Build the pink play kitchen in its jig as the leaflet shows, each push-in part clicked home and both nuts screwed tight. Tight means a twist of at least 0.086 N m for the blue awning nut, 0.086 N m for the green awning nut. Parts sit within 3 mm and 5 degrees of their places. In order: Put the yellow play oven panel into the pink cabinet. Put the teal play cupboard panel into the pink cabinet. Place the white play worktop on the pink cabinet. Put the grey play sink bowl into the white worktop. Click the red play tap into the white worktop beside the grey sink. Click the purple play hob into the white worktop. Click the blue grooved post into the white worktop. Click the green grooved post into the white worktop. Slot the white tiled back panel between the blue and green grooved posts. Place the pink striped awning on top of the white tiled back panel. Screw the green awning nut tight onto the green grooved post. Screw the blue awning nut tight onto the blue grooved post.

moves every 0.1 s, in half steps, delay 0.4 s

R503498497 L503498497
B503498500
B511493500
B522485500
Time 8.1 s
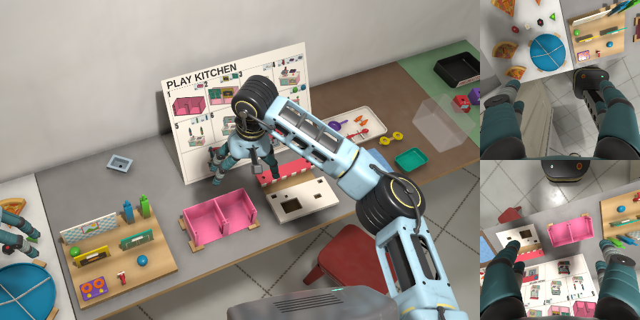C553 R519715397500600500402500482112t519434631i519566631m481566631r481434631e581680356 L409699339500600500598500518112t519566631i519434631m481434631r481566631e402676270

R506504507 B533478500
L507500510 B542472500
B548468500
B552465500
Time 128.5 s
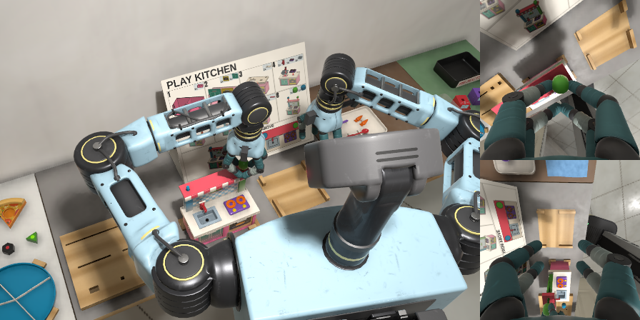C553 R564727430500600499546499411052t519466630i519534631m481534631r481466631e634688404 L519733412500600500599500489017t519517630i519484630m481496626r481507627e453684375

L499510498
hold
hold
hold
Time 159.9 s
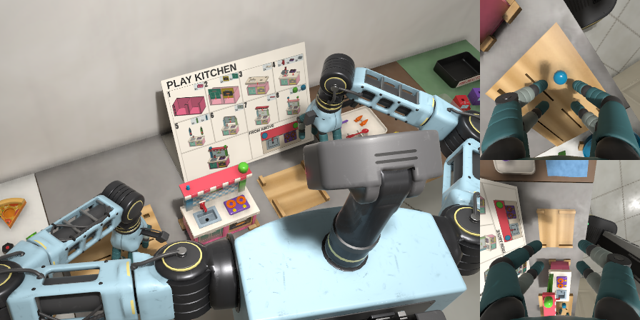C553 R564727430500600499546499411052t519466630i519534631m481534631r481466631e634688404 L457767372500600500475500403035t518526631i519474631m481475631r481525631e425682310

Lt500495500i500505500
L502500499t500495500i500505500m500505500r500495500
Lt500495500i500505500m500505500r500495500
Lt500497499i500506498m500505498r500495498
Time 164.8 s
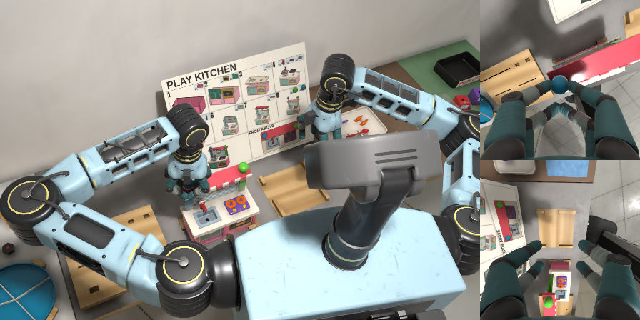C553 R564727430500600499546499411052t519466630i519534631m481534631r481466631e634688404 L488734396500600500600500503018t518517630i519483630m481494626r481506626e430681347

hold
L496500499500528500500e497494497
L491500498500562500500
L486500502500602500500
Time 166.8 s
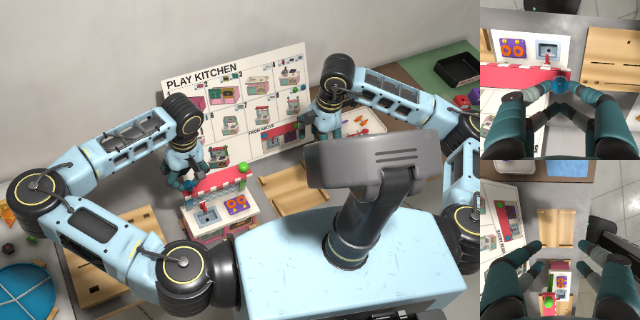C553 R564727430500600499546499411052t519466630i519534631m481534631r481466631e634688404 L486736405500600500408500461018t518517630i519483630m481494626r481506626e432680350

L520500484502654499500
L517500479502654499500
L512502476500654500500e500498500
L507502475500654500500e496496493
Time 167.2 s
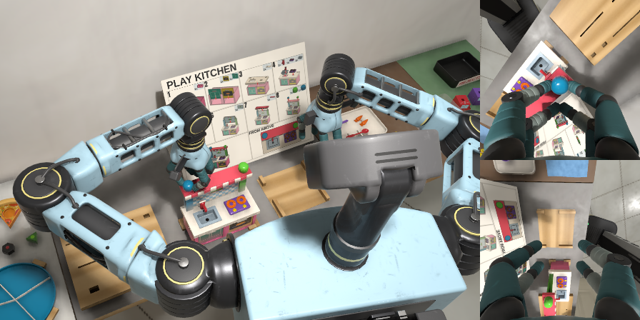C553 R564727430500600499546499411052t519466630i519534631m481534631r481466631e634688404 L490736405500600499411500546017t518517630i519483630m481494626r481506626e433680353

L501502475500650500500e493494490
L498500478502634499500
L495500483502610499500t500490497i500517493m500506497r500494497
L497500488500572500500t500497499i500506498m500502499r500498499
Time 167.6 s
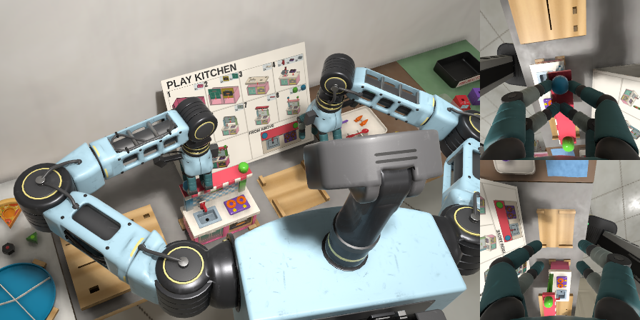C553 R564727430500600499546499411052t519466630i519534631m481534631r481466631e634688404 L492736402500600500479500598017t518517630i519483630m481494626r481506626e433681354

L498502492500540500500t500501500i500499500m500499500r500501500
Lt500503500i500497500m500497500r500503500
Lt500505500i500495500m500495500r500505500
Lt500507500i500494500m500489502r500511502
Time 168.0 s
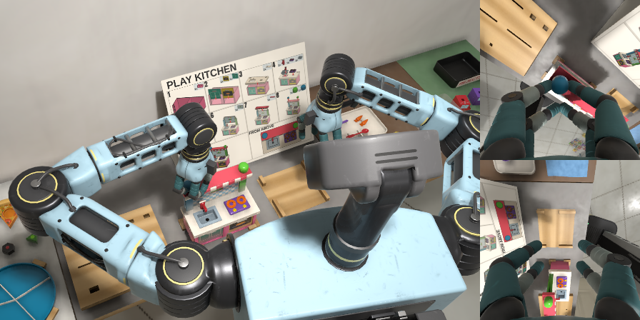C553 R564727430500600499546499411052t519466630i519534631m481534631r481466631e634688404 L492736399500600500551500586018t518517630i519483630m481494626r481506626e432680351

Lt500504500i500496500m500488503r500512503
Lt500501501m500489504r500511504
Lt500500501m500492503r500508503
L502496501500486500500
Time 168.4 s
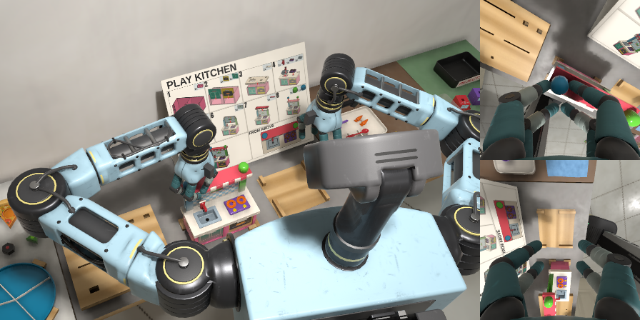C553 R564727430500600499546499411052t519466630i519534631m481534631r481466631e634688404 L492737398500600500560500580026t518521630i519479631m481490627r481510627e432680351

L506494505500460500500
L507492510500424500500
L506492515500392500500m500499500r500501500
L503494518500372500500e509496518
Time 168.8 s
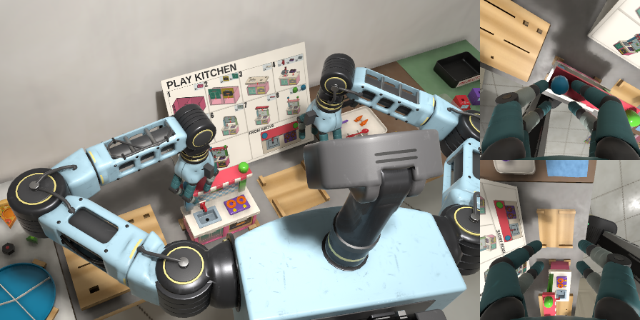C553 R564727430500600499546499411052t519466630i519534631m481534631r481466631e634688404 L492737398500600500560500580032t518524631i519476631m481478631r481522631e432680351

L499496519500362500500e508494514
L497498520500358500500e507494510
L493498519500358500500e504498507
L488500516500358500500e501500504
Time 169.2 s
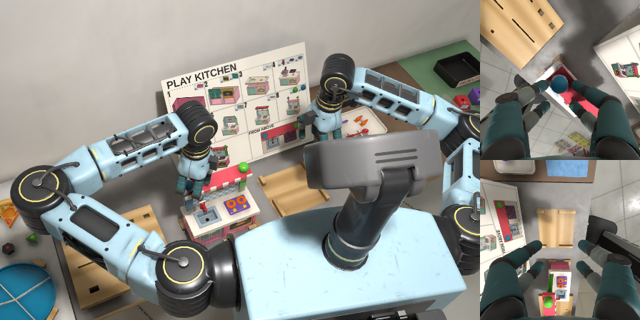C553 R564727430500600499546499411052t519466630i519534631m481534631r481466631e634688404 L493735400500600500520500598032t518524631i519476631m481477631r481523631e433681352

L485500513500358500500e500502500
L482500509500358500500e496500495
L481498506500358500500
L479498500500358500500
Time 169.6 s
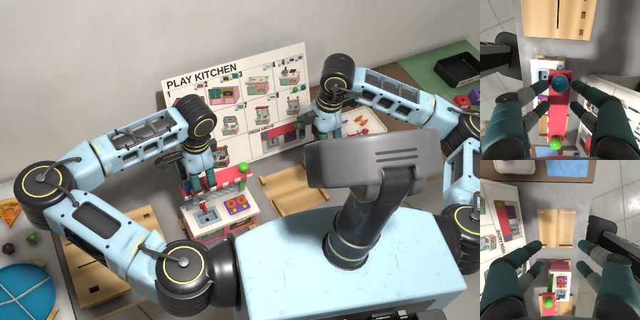C553 R564727430500600499546499411052t519466630i519534631m481534631r481466631e634688404 L492735404500600500443500582032t518524631i519476631m481476631r481524631e434680354

L478498496500358500500
L479500492500358500500
L480500489500358500500e491498484
L483500484500358500500e491496482
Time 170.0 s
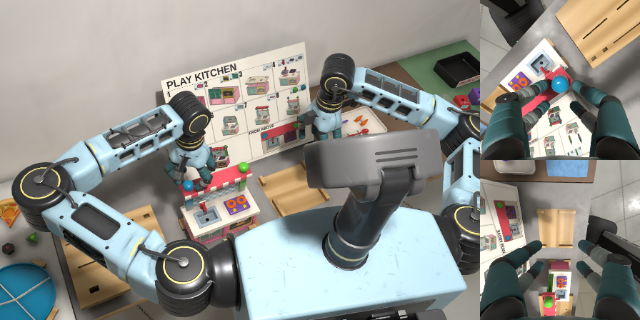C553 R564727430500600499546499411052t519466630i519534631m481534631r481466631e634688404 L489735406500600500401500515032t518524631i519476631m481476631r481524631e433680353

L486498481500356500500e491496482
L491498477500356500500e491498482
L495498476500358500500
L499500475500358500500
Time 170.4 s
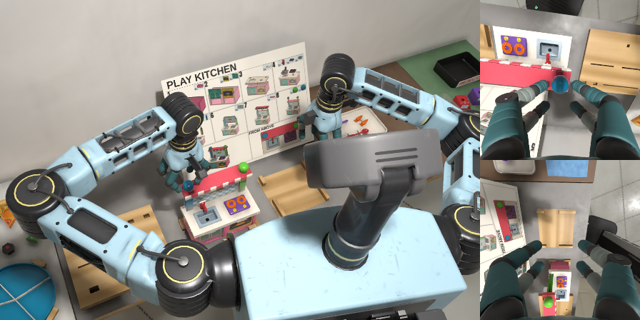C553 R564727430500600499546499411052t519466630i519534631m481534631r481466631e634688404 L485735405500600500421500438032t518524631i519476631m481476631r481524631e432680350

L504500476500358500500
L508498477500358500500
L513498480500358500500e498498501
L516498483500368500500e501496504
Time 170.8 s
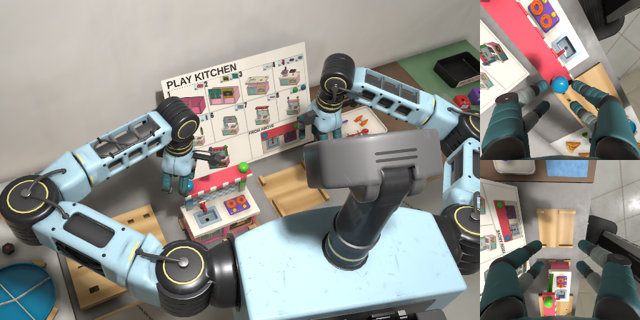C553 R564727430500600499546499411052t519466630i519534631m481534631r481466631e634688404 L483735401500600501491501400032t518524631i519476631m481476631r481524631e430680347

L517500487499384498500e502496506
L514498492499416498500t500495500i500504500m500505500r500495500
L508500493500450500500
Lt500495500m500505500r500495500
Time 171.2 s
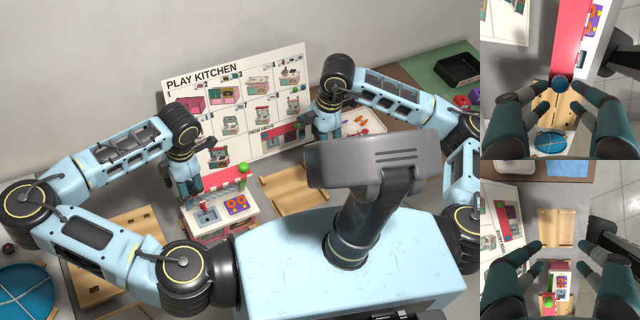C553 R564727430500600499546499411052t519466630i519534631m481534631r481466631e634688404 L485735398500600500567501425032t518524631i519476631m481476631r481524631e429680345

Lt500495500i500504501m500505500r500495500
Li500504500
Lt500499500i500501500m500501500r500499500
Lt500494498i500509497m500508497r500492497
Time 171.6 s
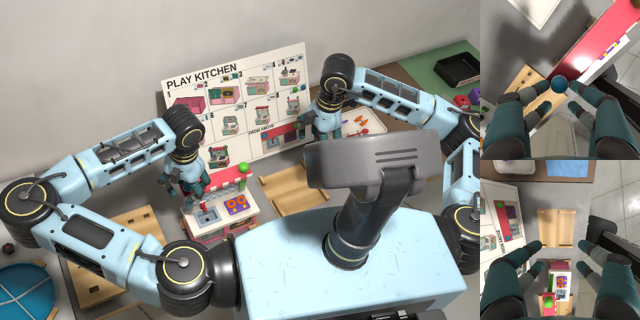C553 R564727430500600499546499411052t519466630i519534631m481534631r481466631e634688404 L487735397500600500593500463025t518520631i519479631m481480631r481520631e429680345

Lt500489495i500517493m500516493r500485493
L498500501500516500500t500487494i500519492m500517492r500483492
L494500502500542500500t500487495i500519493m500512495r500488495
L491500505500576500500
L488502508500606500500i500520492m500508497r500492497
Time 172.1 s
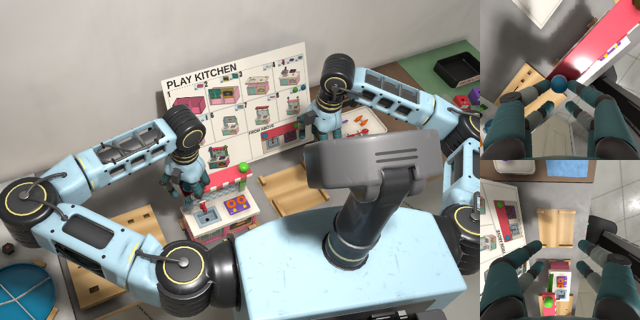C553 R564727430500600499546499411052t519466630i519534631m481534631r481466631e634688404 L487735397500600500593500464022t518518631i519480631m481484631r481516631e429680346

L487502514500628500500
L488502516500638500500i500519493m500507497r500493497e502498506
L491502519500642500500t500488496i500518493m500506497r500494497e503496510
L495500520500642500500t500489497i500517494m500505498r500495498e506496515
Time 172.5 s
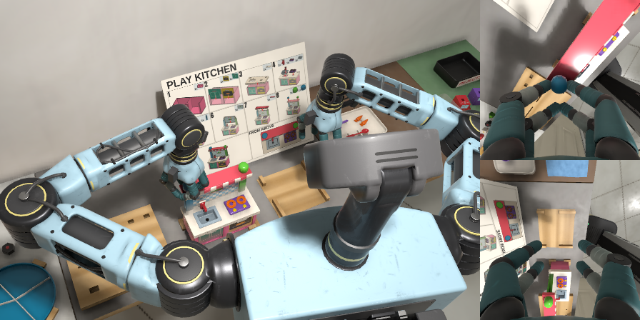C553 R564727430500600499546499411052t519466630i519534631m481534631r481466631e634688404 L486736397500600500585500447019t518516630i519481631m481494627r481506627e429680345

L502500522500644500500i500516494e507500519
L506502521500644500500m500504498e510500522
L512502519500644500500t500490497i500514496m500503499r500497499
L515502516500644500500t500492497i500512496m500501499r500498499
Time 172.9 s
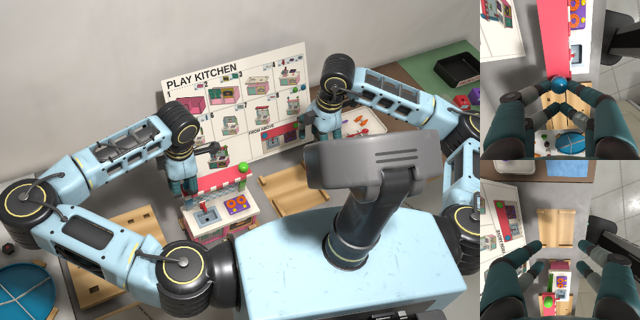C553 R564727430500600499546499411052t519466630i519534631m481534631r481466631e634688404 L484736400500600500526500403019t518516630i519481631m481494627r481506627e429680345

L518502513501642502500i500511497m500501500r500499500
L522502510502642501500t500493498i500510497m500499500r500501500
L524502505502642499500e510498520
L525500501502644499500e509496518
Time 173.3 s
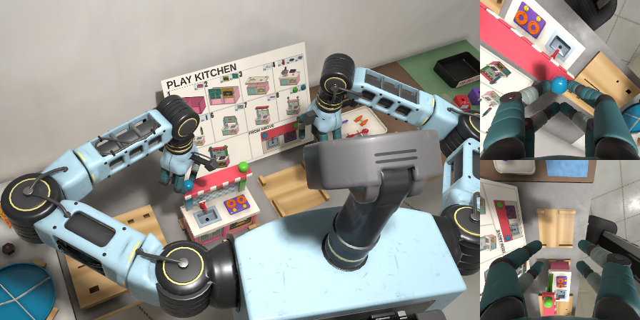C553 R564727430500600499546499411052t519466630i519534631m481534631r481466631e634688404 L484736403501600500447500415019t518517631i519481631m481494627r481506627e431680348

L526502497500644500500m500501500r500499500e509496516
L524502491500644500500e508500514
L523502487500644500500t500492497i500511496m500502499r500498499e505500511
L520502482500644500500e504500505
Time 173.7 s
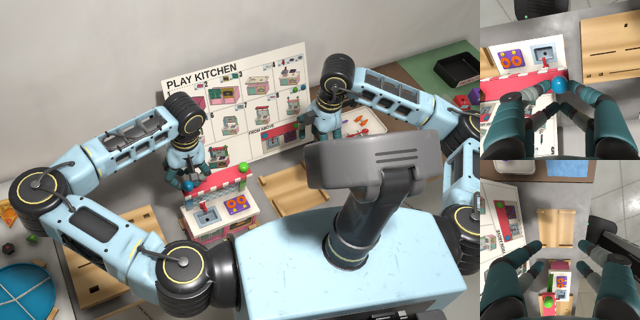C553 R564727430500600499546499411052t519466630i519534631m481534631r481466631e634688404 L487736405500600500402500481020t518517631i519481631m481492628r481508628e432681352

L517502479502642499500
L512502478500642500500
L507502475500642500500t500490497i500514496m500504499r500496499
L503502474500644500500t500489497i500516495m500505498r500495498
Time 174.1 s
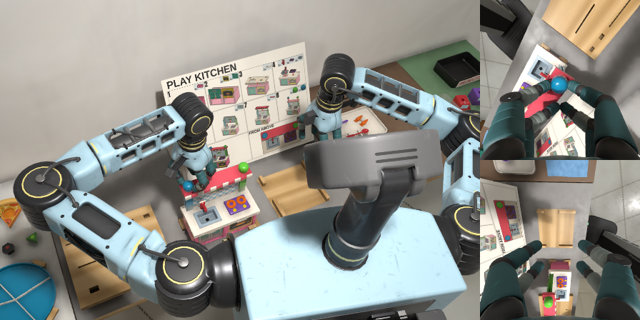C553 R564727430500600499546499411052t519466630i519534631m481534631r481466631e634688404 L490736405500600499419500559020t518517631i519481631m481493628r481507628e434680354

L499500475500634500500e490498486
L496500480500616500500t500490497i500515495e492496486
L496502485500586500500t500495498i500508498m500502499r500498499
L497502490499552498500t500500499i500501500m500499500r500501500
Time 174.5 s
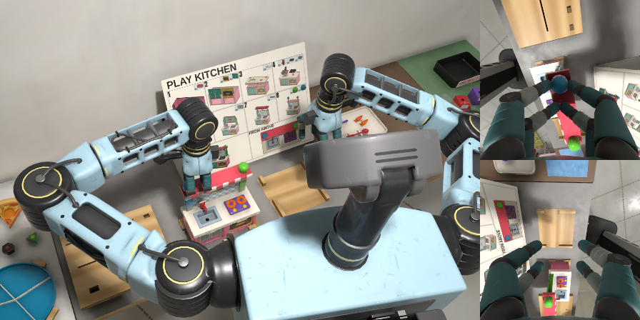C553 R564727430500600499546499411052t519466630i519534631m481534631r481466631e634688404 L492736402500600500488500599020t519517631i519481630m481493628r481507627e433680354

Lt500502500i500498500m500498500r500502500
Lt500504500i500496500m500496500r500504500
L501500498500502500500t500507500i500493499m500489501r500511501
Li500493500m500487502r500513502
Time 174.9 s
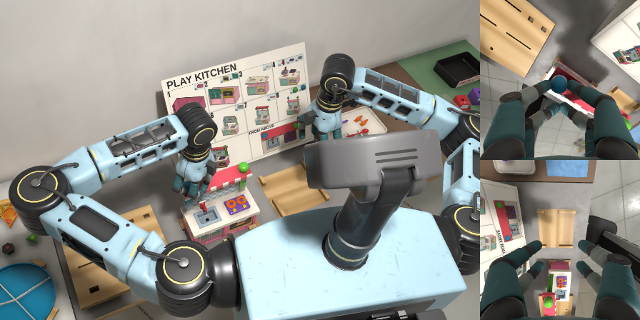C553 R564727430500600499546499411052t519466630i519534631m481534631r481466631e634688404 L492736399499600500554500584020t519517631i519481631m481494628r481506628e432680351

Lt500503500i500498500m500489503r500511503
Li500502500m500492502r500508502
L499498498500494500500
L502498501500472500500r500503501
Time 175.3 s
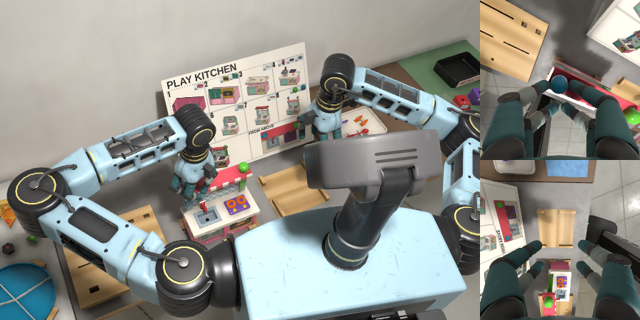C553 R564727430500600499546499411052t519466630i519534631m481534631r481466631e634688404 L492736398500600500563500578028t519521631i519477631m481489628r481511628e432680351

L504498507500442500500
L508496512500408500500
L507496517500380500500e509498518
L503496518500366500500e509496516
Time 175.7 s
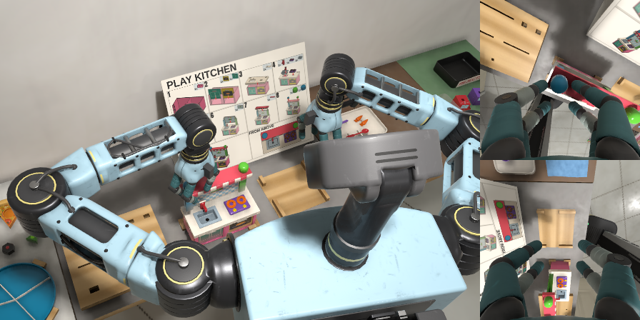C553 R564727430500600499546499411052t519466630i519534631m481534631r481466631e634688404 L492736398500600500562500578033t519524631i519475631m481478631r481522630e432680351

L499498519500358500500e508496512
L495498518500358500500e505498511
L490500517500356500500e504500507
L486500517500356500500e501500502
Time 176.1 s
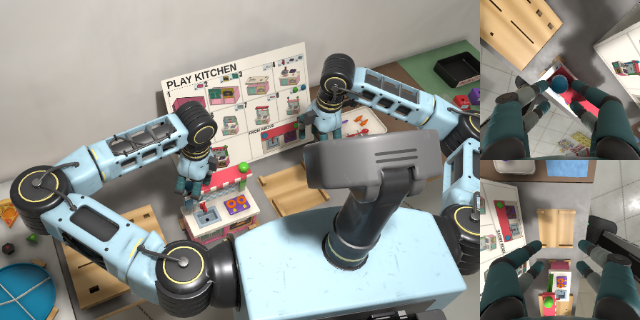C553 R564727430500600499546499411052t519466630i519534631m481534631r481466631e634688404 L492736400500600500523500597032t519524631i519476631m481477631r481524631e433680352

L482500511500356500500e499500498
L481498507500356500500
L480498502500356500500
L479498500500358500500
